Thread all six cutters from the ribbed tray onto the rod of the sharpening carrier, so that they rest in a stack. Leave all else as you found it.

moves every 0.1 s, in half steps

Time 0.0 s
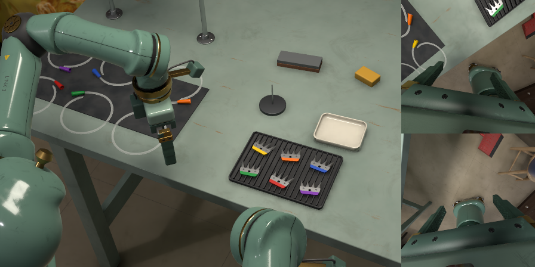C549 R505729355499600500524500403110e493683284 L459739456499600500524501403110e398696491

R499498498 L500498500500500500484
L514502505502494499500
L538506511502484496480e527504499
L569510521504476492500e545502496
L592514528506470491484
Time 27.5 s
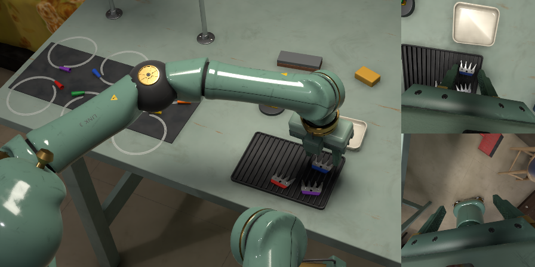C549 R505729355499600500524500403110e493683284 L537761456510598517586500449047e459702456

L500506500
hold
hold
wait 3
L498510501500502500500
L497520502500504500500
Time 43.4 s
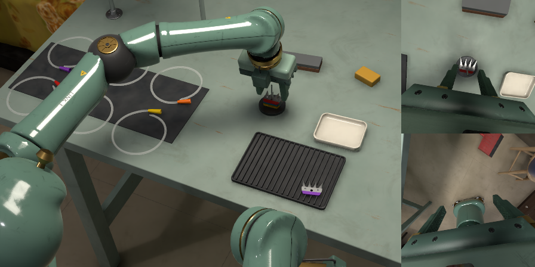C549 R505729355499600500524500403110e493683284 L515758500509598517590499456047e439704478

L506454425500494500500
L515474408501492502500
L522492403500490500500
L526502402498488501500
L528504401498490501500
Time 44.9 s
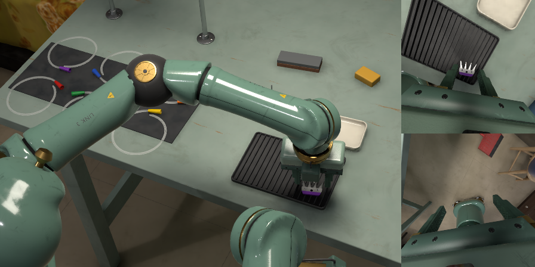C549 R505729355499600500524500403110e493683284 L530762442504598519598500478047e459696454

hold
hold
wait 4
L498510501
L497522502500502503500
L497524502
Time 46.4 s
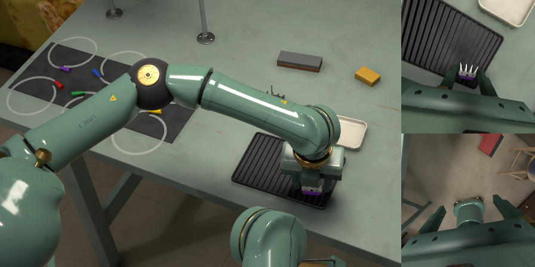C549 R505729355499600500524500403110e493683284 L529766443504598519597501477047e460699454

hold
hold
L499502498
hold
L499500498500500500493
L500502500500500500504
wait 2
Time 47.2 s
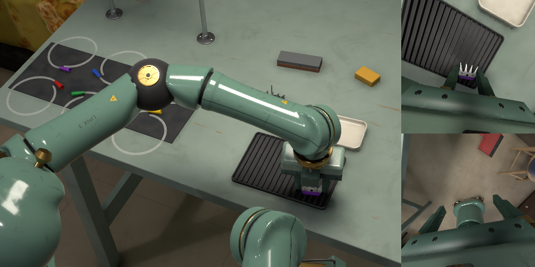C549 R505729355499600500524500403110e493683284 L529766443503598519597501477039e460699454

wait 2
L498482501
L498458504500502500500
L493430520500506500500
L487420543500508500500
L482436572500508500500
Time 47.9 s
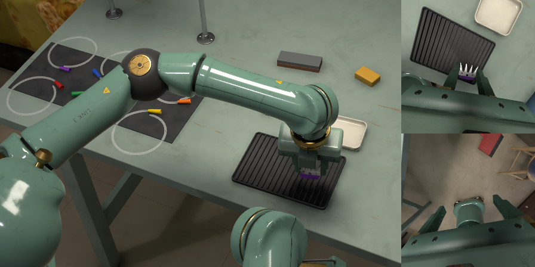C549 R505729355499600500524500403110e493683284 L528754447505598519597501474039e457693457

L478462593500508500500
L474482605500510500500
L474488608502510499500
L474492605502508499500
L474492605502508499500e469510536
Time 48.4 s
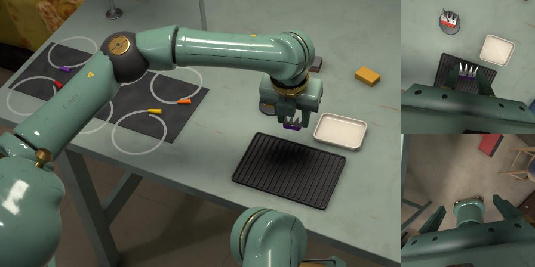C549 R505729355499600500524500403110e493683284 L522748474507598518594500466039e447694469

L474492605500510500500e472508529
L475492602500510500500e477508523
L476496597502510499500
L479500584502508499500
L485510559502506499500
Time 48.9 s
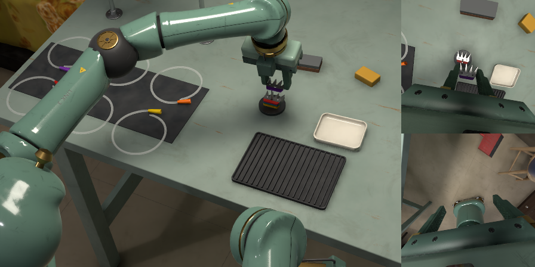C549 R505729355499600500524500403110e493683284 L516748499508598517591500458039e441698475

L491514534
L495510516503502500500
hold
hold
hold
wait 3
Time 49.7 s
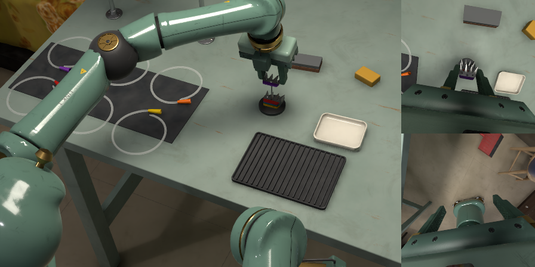C549 R505729355499600500524500403110e493683284 L515750504509598518590500456039e440699476

L499502498
L499508498
L500510500
L500510500
hold
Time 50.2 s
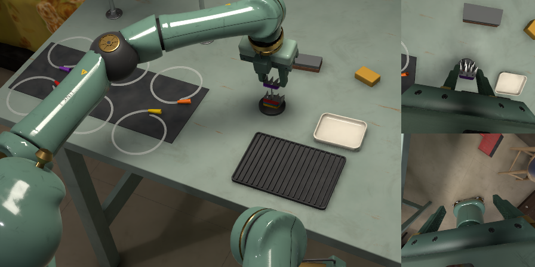C549 R505729355499600500524500403110e493683284 L515752504509598518590500456039e441700476

hold
L497498500
hold
L499502498
L499514498
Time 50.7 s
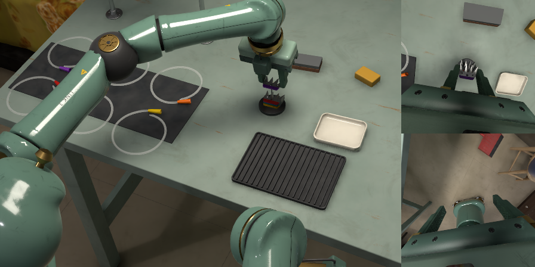C549 R505729355499600500524500403110e493683284 L515753504509598518590500456039e440701476

L500530500
L498540501
L498542501
L499530498
L499516498
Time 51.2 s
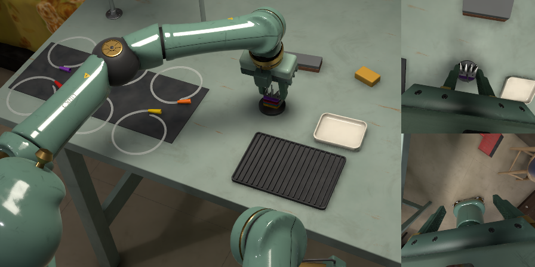C549 R505729355499600500524500403110e493683284 L515762504509598518590500456039e440705477

L497506500
hold
hold
hold
L500498500500500500510
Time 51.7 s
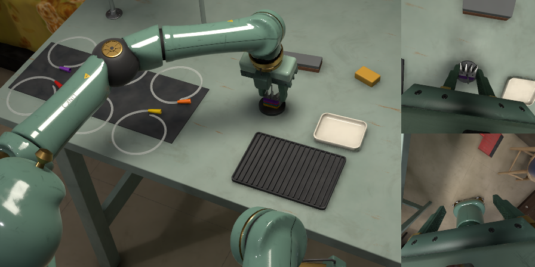C549 R505729355499600500524500403110e493683284 L515763504509598518590500456039e440705478

L500498500500500500508
hold
hold
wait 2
L499474498499500498511
L499448498499500498540
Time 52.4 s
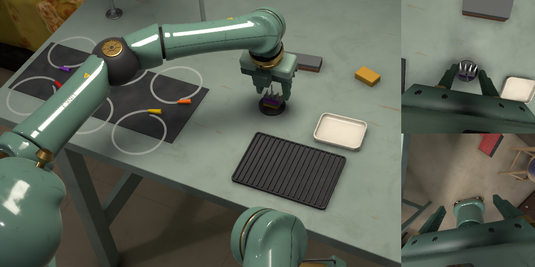C549 R505729355499600500524500403110e493683284 L515761504509598518590500456052e440705477

L495422496500500500540
L492410489500500500527
L484410469e484450499
L476420453
L472444451
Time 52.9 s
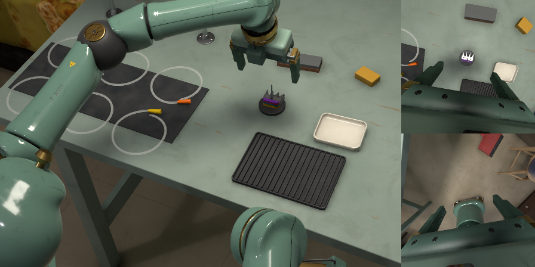C549 R505729355499600500524500403110e493683284 L512739497510598518590499456110e436694477

L477468460
L486488475
hold
hold
hold
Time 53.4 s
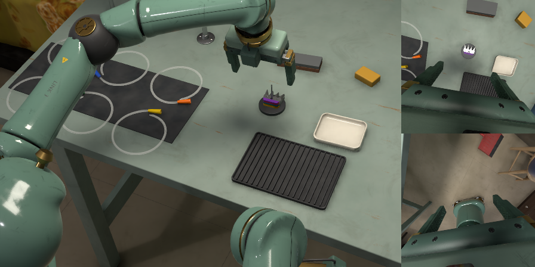C549 R505729355499600500524500403110e493683284 L510736493509598518590499456110e433691478

hold
hold
hold
hold
hold
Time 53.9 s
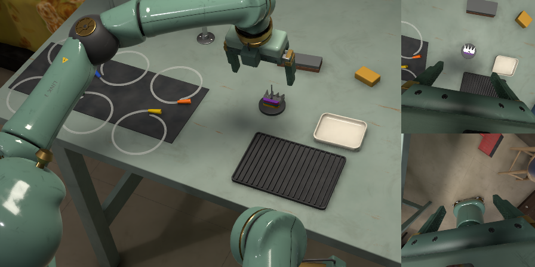C549 R505729355499600500524500403110e493683284 L510736493509598518590500456110e433691478

done
